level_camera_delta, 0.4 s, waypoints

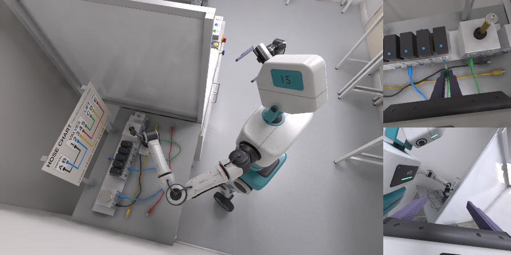R 299 890 794, -77 7 -64, -61 -39 69, 128. L -270 1186 445, -33 94 7, 22 0 98, 12. Base. Camera 1243, 1 89 45, 100 -1 0

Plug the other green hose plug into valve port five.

L493500500500500500488
